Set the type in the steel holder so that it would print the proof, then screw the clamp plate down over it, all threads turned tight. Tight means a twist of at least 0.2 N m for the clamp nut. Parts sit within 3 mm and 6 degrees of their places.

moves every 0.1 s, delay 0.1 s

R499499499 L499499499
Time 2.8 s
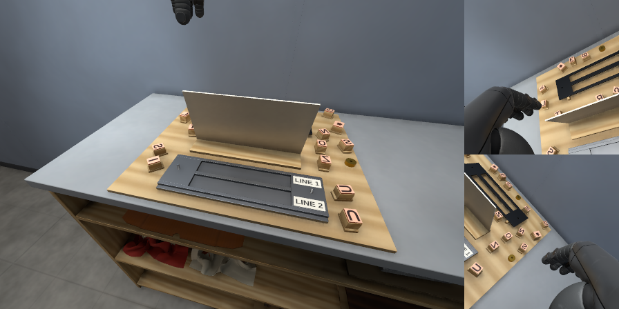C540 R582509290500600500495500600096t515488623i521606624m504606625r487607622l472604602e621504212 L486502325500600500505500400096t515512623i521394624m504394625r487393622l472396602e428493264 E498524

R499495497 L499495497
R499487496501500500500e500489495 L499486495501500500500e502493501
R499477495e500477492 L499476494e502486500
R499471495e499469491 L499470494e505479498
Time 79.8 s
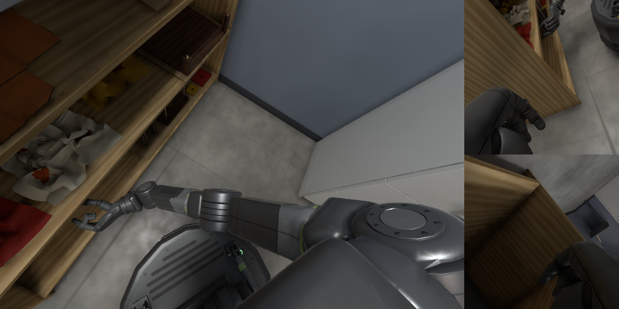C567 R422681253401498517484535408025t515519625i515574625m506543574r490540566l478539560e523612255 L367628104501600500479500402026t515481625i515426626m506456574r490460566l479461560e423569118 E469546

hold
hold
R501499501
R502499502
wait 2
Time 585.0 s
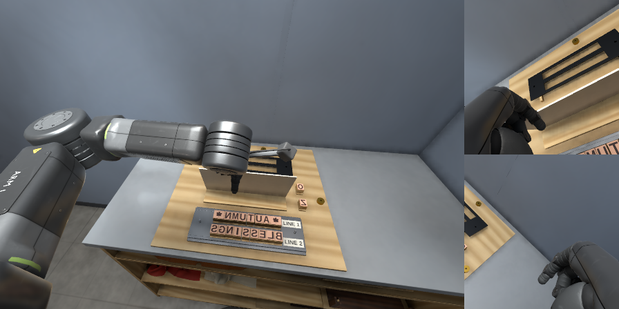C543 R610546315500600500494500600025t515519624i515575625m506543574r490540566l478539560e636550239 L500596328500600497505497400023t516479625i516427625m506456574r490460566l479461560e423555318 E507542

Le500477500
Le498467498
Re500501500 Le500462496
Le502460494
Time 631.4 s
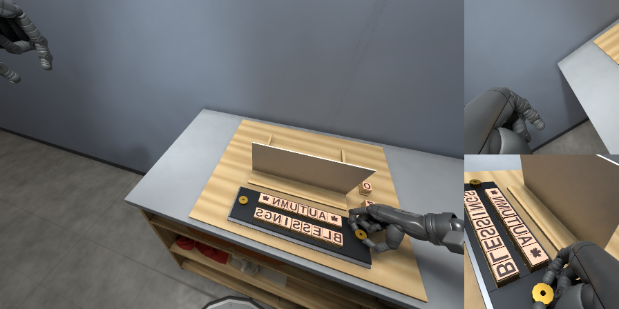C545 R577620296461591485464500593010t517529606i517565608m506544566r490542559l479541553e637551215 L411530332500600500472500404026t515481624i515425625m506456575r490460566l478461560e369531260 E507542

R501503500
R500503501
R500502501
R500502501
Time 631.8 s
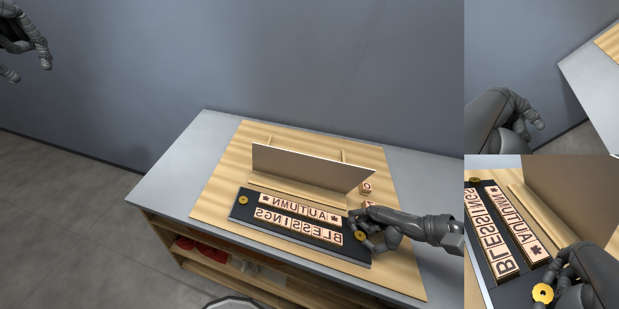C545 R578621296461591485464500593010t517529606i518565608m506544566r490542559l479541553e637551216 L411530332500600500472500404026t515481624i515425625m506456575r490460566l478461560e369531260 E507542

R500501500500502500500
R500501500500510500500
R501501500499519500500t500503499r500500501
R501500499500523500500e498494488
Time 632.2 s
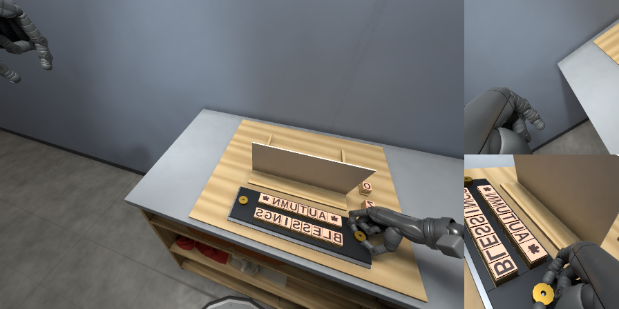C545 R578622296460591489473500596010t517529606i518564607m506544566r490542559l479541553e637551215 L411530332500600500472500404026t515481624i515425625m506456575r490460566l478461560e369531260 E507542

R500500499500523500500t500504499i501496498
R500500499500523500500m500500499r500501499l500500499
R500501500500523501500t500502499i500497498
R500500500500516501500t500503499i500496498r500500499
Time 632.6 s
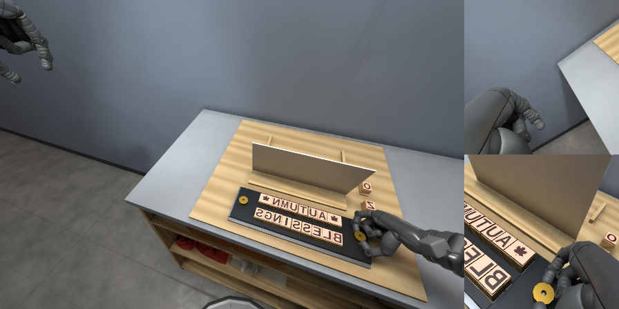C545 R578622296459591502505500600010t517530606i518565607m506544566r490542559l479541553e637549211 L411531332500600500472500404026t515481624i515425625m506456575r490460566l478461560e369531260 E507542

R500499501500507500500t501504499
Rt501503500m500500499
Rt501502500i501497499
Rm500500501l500500501
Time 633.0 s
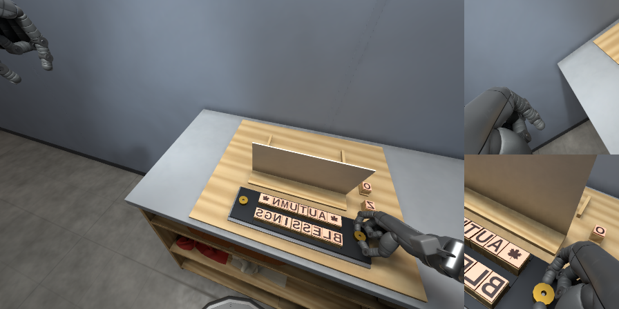C545 R578622297459591506516500599010t517529606i518565607m506544565r490542558l478541552e637549210 L411530332500600500472500404026t515481624i515425625m506456575r490460566l478461560e369531260 E507542

Rt500502499i500498499m500500501
Rt500501500i499500500l501500500
R500497501t500499500i500501500m500500499l500500499
R500492501t500498500i500502500
R500486501t500499500i500500499
R501480500t500499500i500501500m500500501l500500501
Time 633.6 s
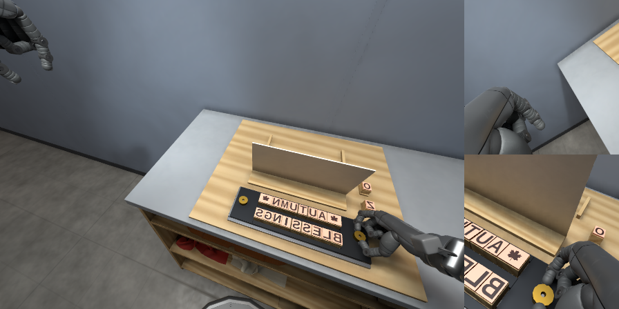C545 R577621297459591507516500599012t517528606i518566607m506544565r490542558l478541552e636549210 L411530332500600500472500404026t515481624i515425625m506456575r490460566l478461560e369531260 E507542

R500479500t500493501i499506500m500499505r500498503l501498502
R500487500i499507501m500500506r500497504l501498503
Rm500500506l501498503
Rt500498499m500500504r500500502l500500504
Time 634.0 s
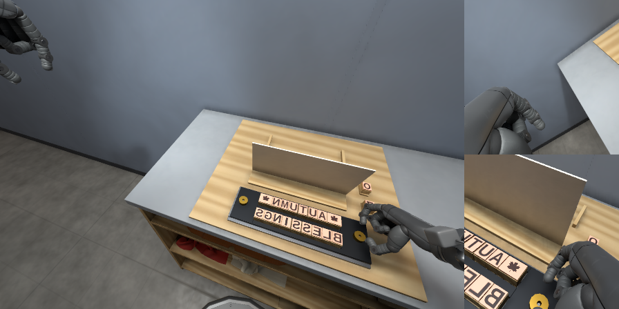C545 R577614297459591507516500599020t517522607i517571607m506543569r490540561l479539554e636546207 L411530332500600500472500404026t515481624i515425625m506456575r490460566l478461560e369531260 E507542

Rm500500503r500500502
Rr500500502l500501503
Rr500500502 L500500501
R500500501e501500501 Le499498499
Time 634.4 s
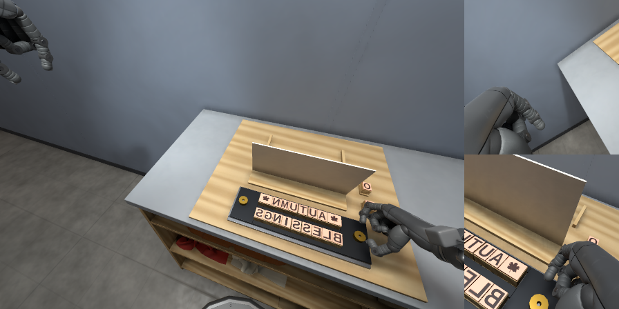C545 R578614296459591506516500599023t517520606i517573608m506544574r490539564l478539558e636546207 L411531332500600500472500404026t515481624i515425625m506456575r490460566l478461560e369531260 E507542

Rr500501501e501497503 L501501501
R501500501r500501501e502493504 Le497494495
Re502491505 Le497493494
Re502489507 L500500501e497491494
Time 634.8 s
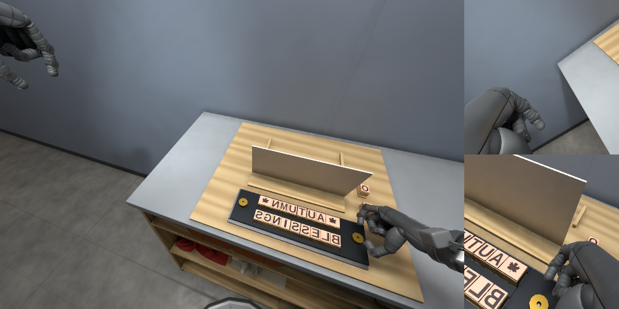C545 R578617298459591506515500599023t517520606i517573608m506544574r490540565l479539559e636548209 L411534333500600500472500404026t515481624i515425625m506456575r490460566l478461560e369533260 E507542

Re502489508 Le496491493
R500500501e502488508 Le496489493
Re502487509 Le496489493
Re501487509 Le496489493
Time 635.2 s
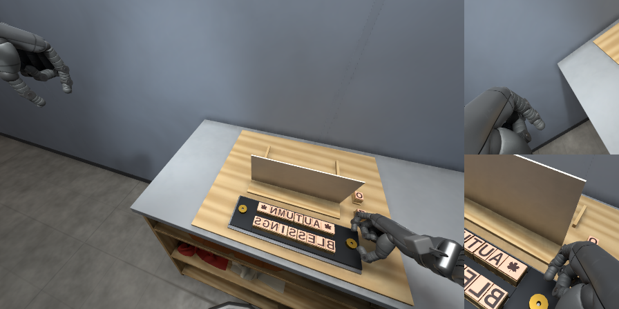C544 R578625300459591506516500599023t517520606i517573608m506544574r490540566l479539559e637552214 L412542335500600500472500404026t515481624i515425625m506456575r490460566l478461560e368538260 E507542

Re501487509 Le497489493
Re501488509 L500500501e497489493
Re501489508 Le498490494
R500499501e500490507 Le498491495
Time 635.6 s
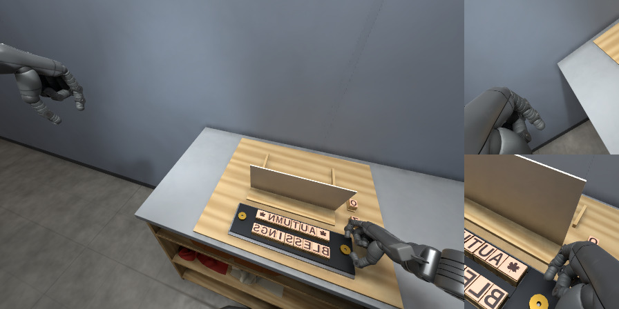C543 R578635302459591506515500599023t517520606i517573608m506544574r490540566l479539559e638556219 L412552337500600500472500404026t515481624i515425625m506456575r490460566l478461560e366542258 E507542

Re500492506 L500499501e498493496
Re500494504 Le499494497
R500499500
hold
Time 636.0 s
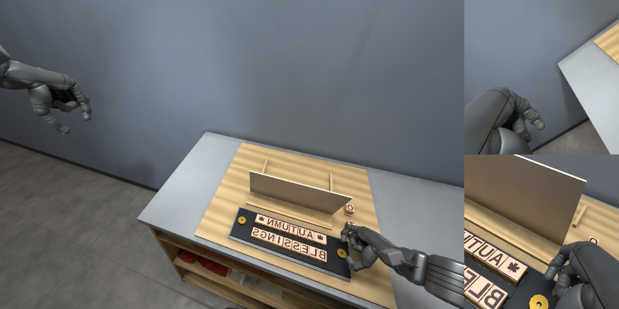C543 R578641302459591506516500599023t517520606i517573608m506544574r490540566l479539559e638558222 L412558338500600500472500404026t515481624i515425625m506456575r490460566l478461560e366545257 E507542

hold
hold
hold
hold
